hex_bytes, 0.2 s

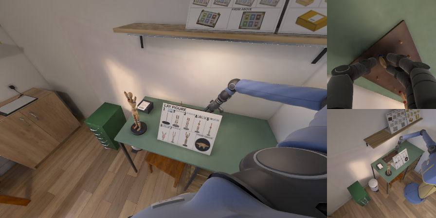R 385 743 697, -32 94 10, -83 -23 -51, 22, tips 0 -23 176, 15 22 178, -15 21 178. Base. Head -22 44. Camera 780, 0 69 72, 100 1 0

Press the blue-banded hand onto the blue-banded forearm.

800800800800800800DD78008207FF8007E18008007E97FF800800800800800
